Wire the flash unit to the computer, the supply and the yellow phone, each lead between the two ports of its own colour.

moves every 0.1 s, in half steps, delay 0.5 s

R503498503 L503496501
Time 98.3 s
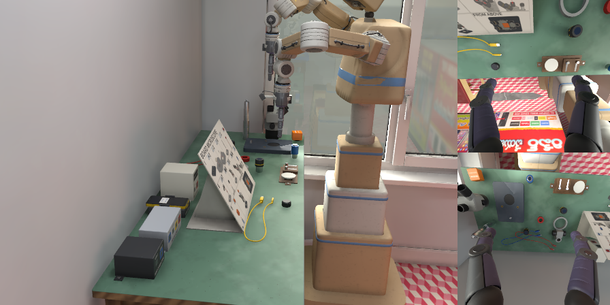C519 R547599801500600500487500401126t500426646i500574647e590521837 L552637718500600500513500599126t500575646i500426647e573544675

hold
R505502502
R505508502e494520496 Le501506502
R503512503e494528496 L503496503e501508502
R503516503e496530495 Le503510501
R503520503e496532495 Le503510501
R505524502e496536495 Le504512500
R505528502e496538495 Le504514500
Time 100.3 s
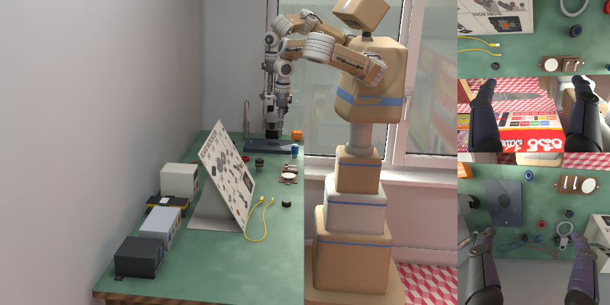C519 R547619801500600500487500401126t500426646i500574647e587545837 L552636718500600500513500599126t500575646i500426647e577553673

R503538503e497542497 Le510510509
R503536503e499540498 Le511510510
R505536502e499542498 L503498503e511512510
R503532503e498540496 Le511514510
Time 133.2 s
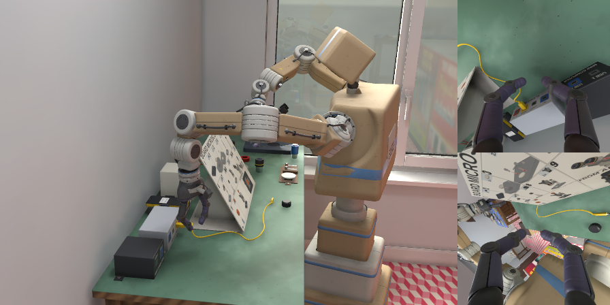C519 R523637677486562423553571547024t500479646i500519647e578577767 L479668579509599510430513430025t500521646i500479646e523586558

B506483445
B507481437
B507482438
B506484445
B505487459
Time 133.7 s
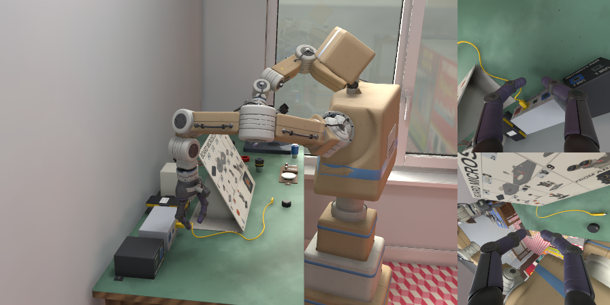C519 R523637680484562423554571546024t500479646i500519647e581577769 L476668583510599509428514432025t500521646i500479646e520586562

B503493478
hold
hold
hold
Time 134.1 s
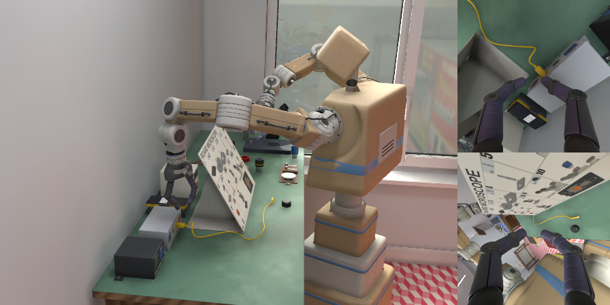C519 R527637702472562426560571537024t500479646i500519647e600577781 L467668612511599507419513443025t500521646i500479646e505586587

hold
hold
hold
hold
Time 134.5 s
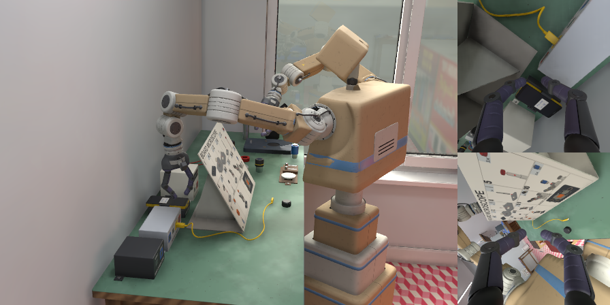C519 R532637715465562430564571531024t500479646i500519647e609577785 L462668632512599506414513451025t500521646i500479646e499586600

L506498508502504499500
L508498518502510499500
L513498534504518498500
L518498547505524498500
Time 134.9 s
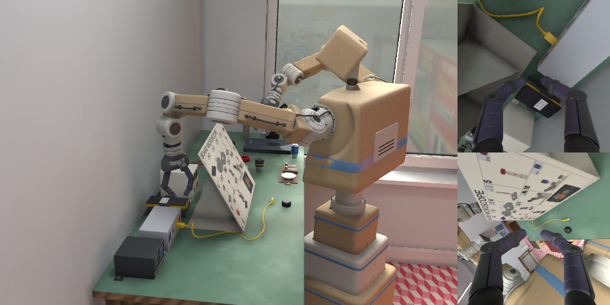C519 R532637714465562430564571531024t500479646i500519647e609577785 L462668631512599506414513451025t500521646i500479646e499586600

L522498565507532497500
L525500581511540495500
L530506587510544493500
L531510591509546492500
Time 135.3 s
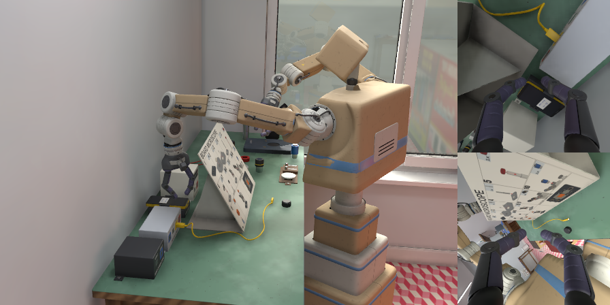C519 R532637714465562430564571531024t500479646i500519647e609577785 L463668634512599507411514456025t500521646i500479646e499586600

L531518585509540492500
L528524575508532492500
L524528559505524496500
L519530544503516497500
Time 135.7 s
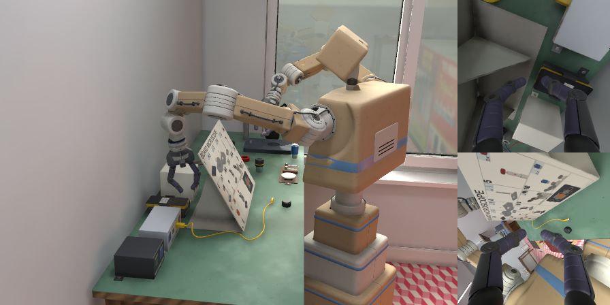C519 R532637714465562430564571531024t500479646i500519647e609577785 L466669646517598508405518476025t500521646i500479646e497585608

L517528528504508498500
L512524517
L510518509
L506510504
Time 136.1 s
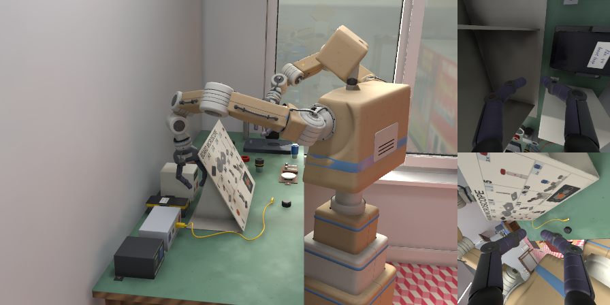C519 R532637714465562430564571531024t500479646i500519647e609577785 L472673664525597507403525506025t500521646i500479646e494586622

hold
L503498501
hold
hold
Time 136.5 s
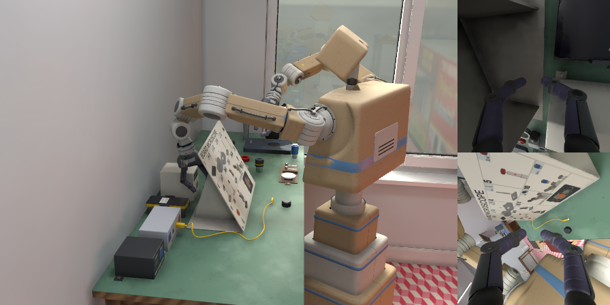C519 R532637714465562430564571531024t500479646i500519647e609577785 L475680671527596507404526514025t500521646i500479646e492590628

hold
L504500498
L504508498e496518506
L504518500e494528507
L504524500e495530509
L502528499e495526509
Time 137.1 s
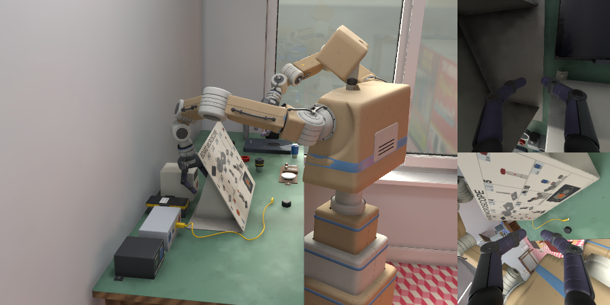C519 R532637714465562430564571531024t500479646i500519647e609577785 L476681672527596507404526513025t500521646i500479646e492591628

L502526499e499520512
L504520498
L504512500
hold
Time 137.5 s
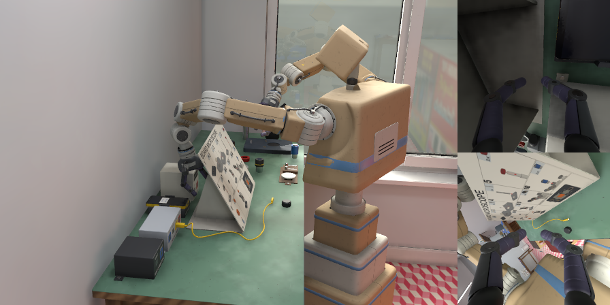C519 R532637714465562430564571531024t500479646i500519647e609577785 L476683672527596507404526513025t500521646i500479646e491594628

hold
hold
L504498498
L504502498
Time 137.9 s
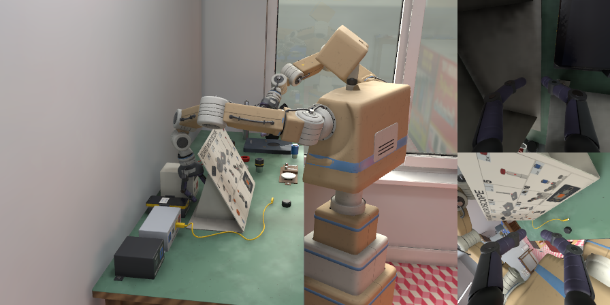C519 R532637714465562430564571531024t500479646i500519647e609577785 L476690671527596507404526513025t500521646i500479646e491598629

L504504500
L503504501
L503504501
L504496500
Lt500502501
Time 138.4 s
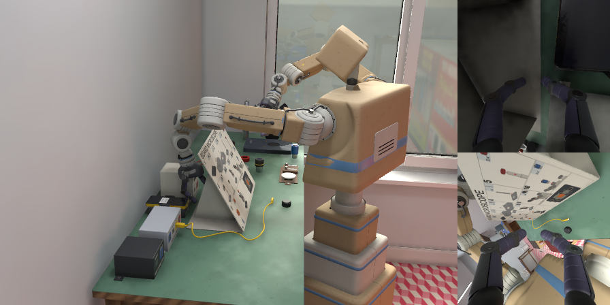C519 R532637714465562430564571531024t500479646i500519647e609577785 L476690672527596507404526513025t500521646i500479646e491598629

hold
L504496498
hold
hold
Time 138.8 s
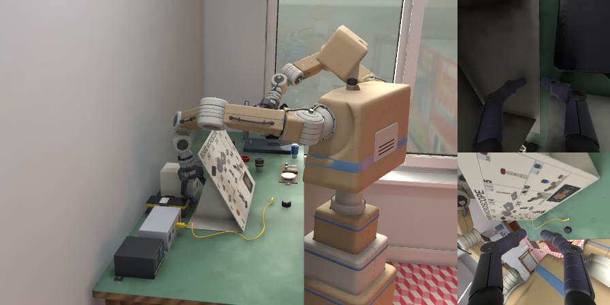C519 R532637714465562430564571531024t500479646i500519647e609577785 L476691672527596507404525513023t500520645i500479646e491599629

L506498499
L511498500
L516498497
L521498497
L523498497
L524498496
L529500496
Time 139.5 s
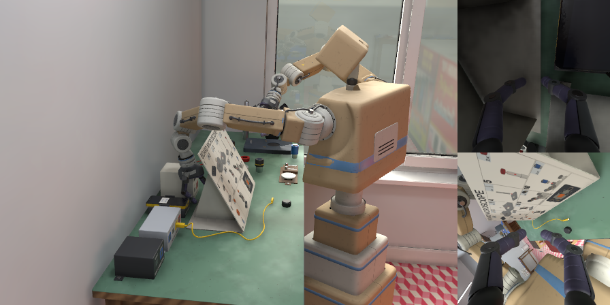C519 R532637714465562430564571531024t500479646i500519647e609577785 L476691672527596507404526513025t500521646i500479646e491599629

L529500496
L526500495t500499499
L524500496t500498499
L521500497
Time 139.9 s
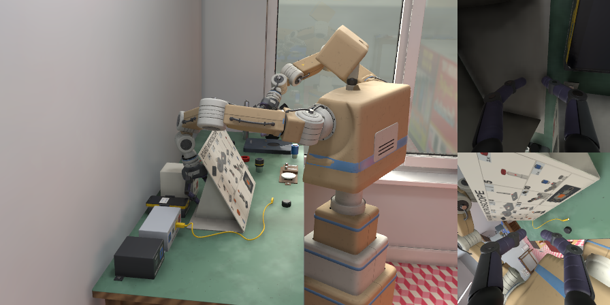C519 R532637714465562430564571531024t500479646i500519647e609577785 L479691671526596508404525513026t500522646i500479646e491599626

L514500498t500498500
hold
L506498499
hold
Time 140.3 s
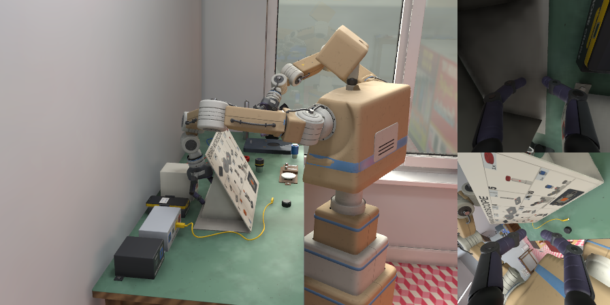C519 R532637714465562430564571531024t500479646i500519647e609577785 L484691671526596508404525513026t500522646i500479646e491599623

hold
Ri500501500 Lt500498500
Rt500492503i500508502
Rt500476505i500526505
Rt500460503i500543502
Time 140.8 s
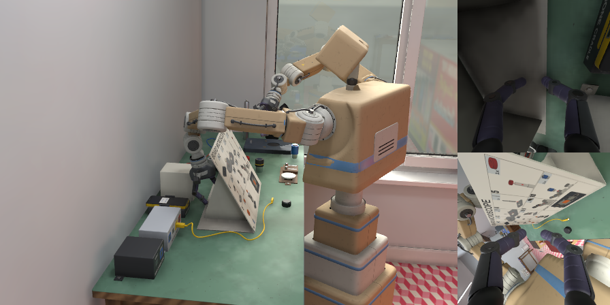C519 R532637714465562430564571531024t500479646i500519647e609577785 L486691670526596507404525513025t500521646i500479646e491599621

Rt500456498i500546498
Rt500468495i500533495
hold
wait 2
Lt500499500
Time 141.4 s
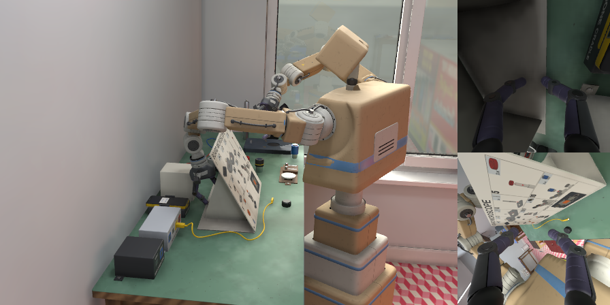C519 R532637714465562430564571531066t500458651i500541651e609577785 L486691670527596508404525513024t500521646i500479646e491599621

R504498500t500502500i500498500
R507502506501502497500 L504496500
R511508510502506495500t500506500i500495500 L502490499
R519516518504510489500t500505500i500495500 L497480499
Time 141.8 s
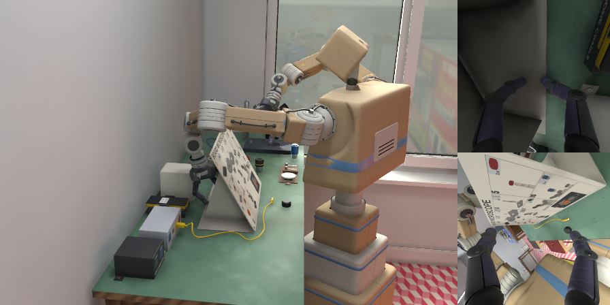C519 R532637714465562430564571531126t500426646i500573647e609577785 L486691670527596508404525513024t500521646i500479646e491599621

R526524526507516486500t500510500i500490500 L494470501
R534532533509520481500t500510500i500489500 L488460499t500501500
R540540541509524476500t500509500i500489500 L481448497
R541542543508524474500t500507500i500489500 L478438499
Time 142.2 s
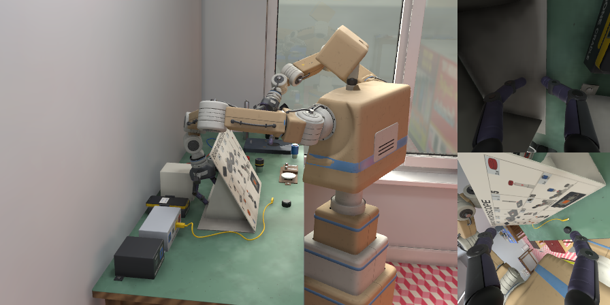C519 R532637714465562430564571531126t500427646i500572647e609577785 L486691670527596507404525513025t500521646i500479646e491599621

R541542543508524473500t500505500i500489500 L473426503
R535536539507522475500t500505500i500489500 L475416509e512448536
R529530531505518481500t500506500i500489496 L480408513e517436545
R522520521503512486500t500507500i500489492 L484404518e524434549
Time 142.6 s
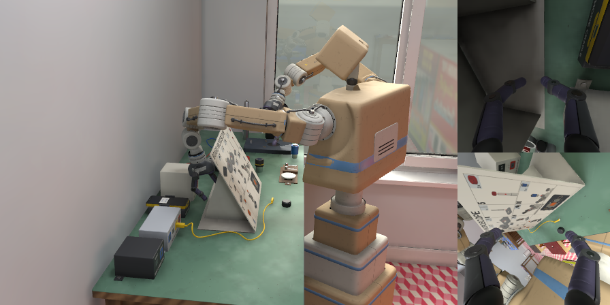C519 R536642719465568435572564527112t500435646i500564647e612575786 L485687670527596507404526513024t500520646i500479646e491596621

R516512512502508490500t500508500i500489488 L489402520e528436558
R510506507t500508497i500495493 L496402526499502503500e535434561
R506502504501502497500t500508494i500497495 L505410531498502505500e539440559
Rt500508491 L513412534497500508500e544442555
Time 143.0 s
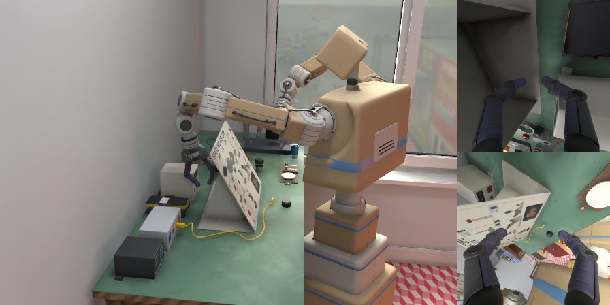C519 R544652729468578446588546515087t500445646i500549647e616575789 L479671670527596508404526513025t500521646i500479646e493588624

L518414536497500508500
Rt500504494i500500499 L526418539496500511500
Rt500503498i500498499 L532422543495502513500
Rt500506502i500489497 L538426547495502518500
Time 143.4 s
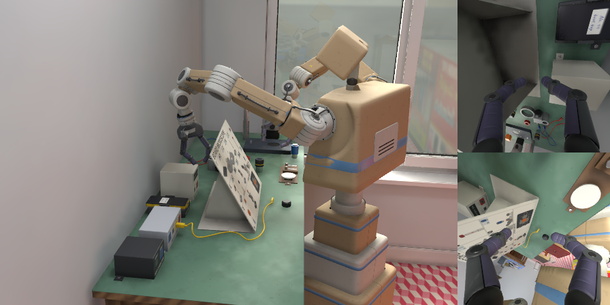C519 R547656732471581450592539509064t500454646i500536637e616575789 L475651675526596507404525514025t500521646i500479646e499574633

Rt500500501i500501500 L542434547495502519500e556460539
Rt500501500i500497500 L543444542495500519500e558464532
Rt500498496i500506501 L539456535496500515500e552472529
Rt500499497 L528470525496500511500e538486527
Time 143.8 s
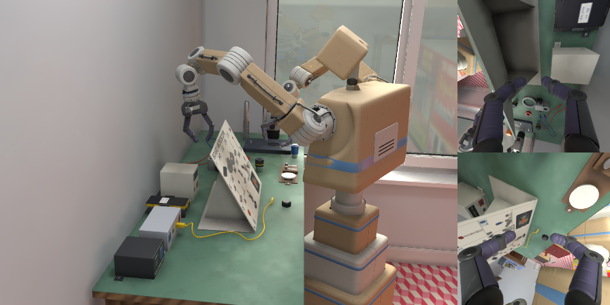C519 R547656733471582450592538509055t500463637i500535635e616575789 L478633683520598505403519514025t500521646i500479646e508562642

L517480514499500507500e520494522
L510490507500500504500
hold
hold
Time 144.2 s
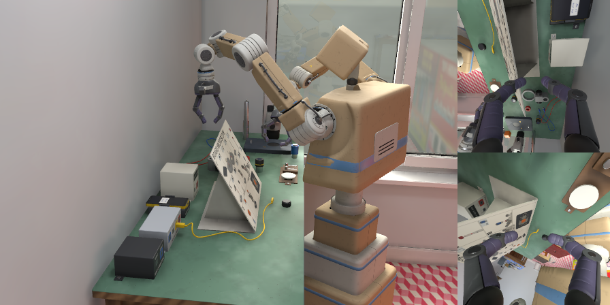C519 R547656733471582450592538509048t500466637i500530634e616575789 L484621691508600502401508514025t500521646i500479646e521553650

hold
hold
hold
L503500497
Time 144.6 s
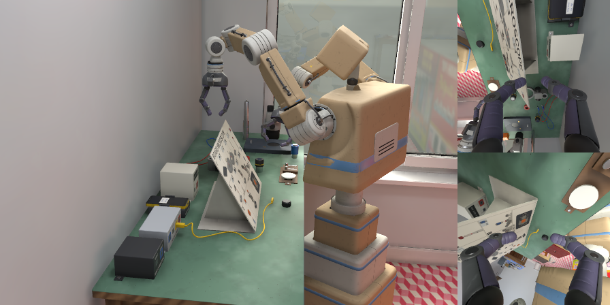C519 R548656733471581450592538509053t500465634i500534634e616575789 L489615696500600500401501514025t500521646i500479646e526551653

hold
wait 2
B497501505
B487505518
B474509536
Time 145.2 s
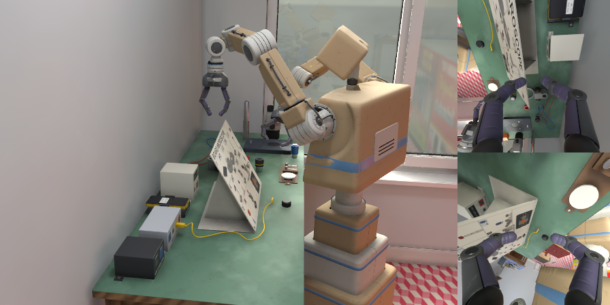C519 R548656733471581450592538509054t500464634i500535634e616575789 L489615696500600499401500514025t500521646i500479646e526551653

B463513551
B457515560
B455515563
B459513557
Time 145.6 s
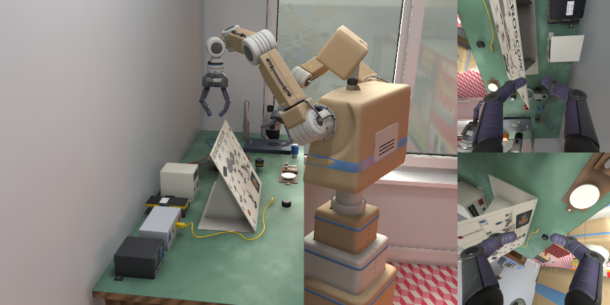C519 R547656732471581449592538509054t500464634i500535634e616575789 L489615696500600499401500513025t500521646i500479646e526551652

B469511543
B482507526
hold
hold
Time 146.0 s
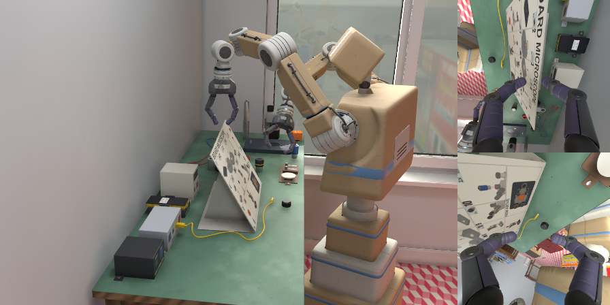C519 R549656710478581446590538521054t500464634i500535634e609574776 L496615666500600500400500500025t500521646i500479646e538550627

hold
hold
hold
hold
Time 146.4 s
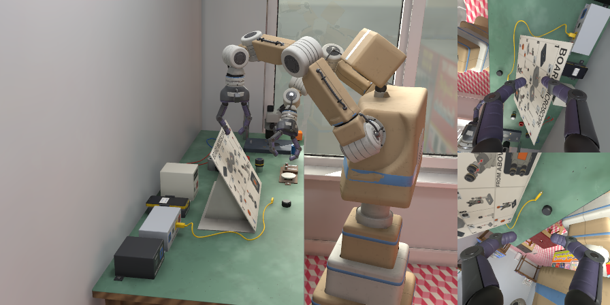C519 R552656689486582444586538533054t500464634i500535634e603575762 L506615638500600500401500487025t500521646i500479646e553551607

hold
hold
hold
hold
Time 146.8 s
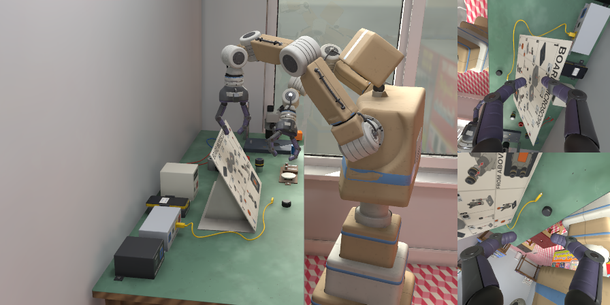C519 R552656690486581444586538533054t500464634i500535634e603575762 L505615639500600500401500487025t500521646i500479646e553551607

R500504496501504497500
R499512492503508492500
R497524484506514484500
R494536476508520479500
R492550471508526474500
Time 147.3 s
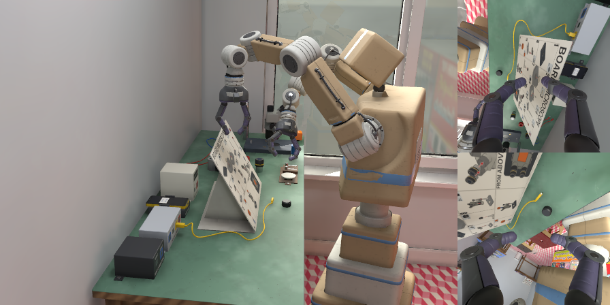C519 R552656690486581444586538533054t500464634i500535634e603575762 L505615639500600500401500487025t500521646i500479646e553551607

R491562469507528471500
R492568473505528472500
R493568475504524474500
R494558481503520481500
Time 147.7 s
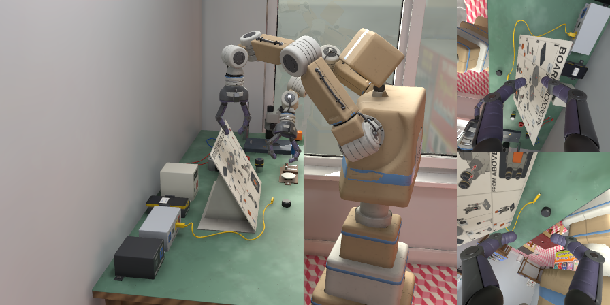C519 R552658689487583446589534530054t500464634i500535634e600576759 L506615639500600500401500487025t500521646i500479646e553551607

R497546488501514488500
R500530496501506493500
R501518497
R502508499
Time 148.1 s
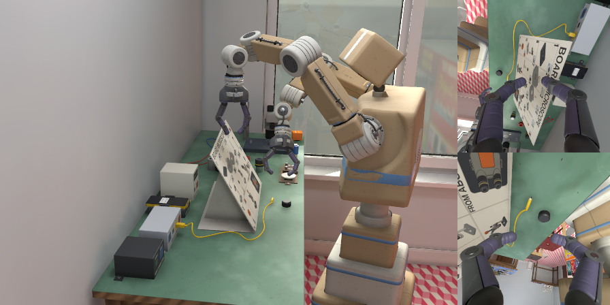C519 R550672682496588452599511512054t500464634i500535634e591583750 L505615639500600500401500487025t500521646i500479646e553551607

hold
hold
hold
hold
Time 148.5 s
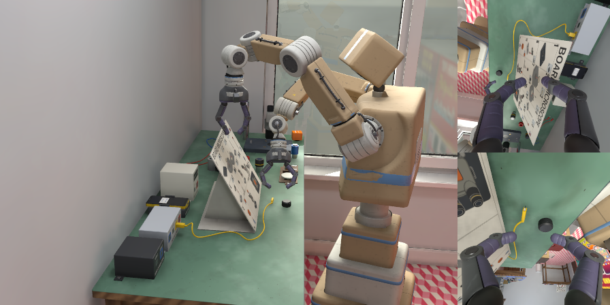C519 R548683679501589454600500502054t500464634i500535634e586592745 L505615639500600500401500487025t500521646i500479646e553551607

R503504501
R503512503
R502524505
R502534505499500503500
R502536504e494524496
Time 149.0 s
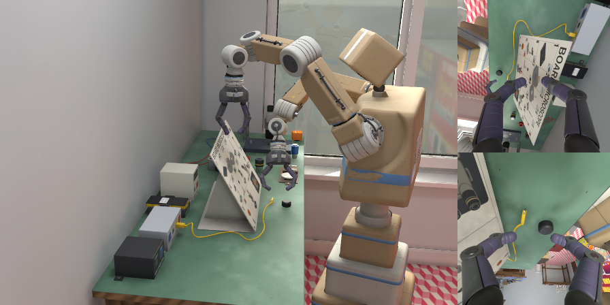C519 R548684679501589454600500502054t500464634i500535634e585593744 L505615639500600500401500487025t500521646i500479646e553551607

R503532503
R503522501
R503514501500498500500
hold
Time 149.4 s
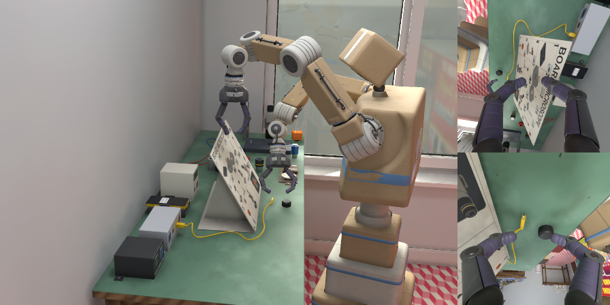C519 R548688680501589454600500502054t500464634i500535634e585595745 L505615639500600500401500487025t500521646i500479646e553551607

R503500501500500500500
hold
hold
R502498499
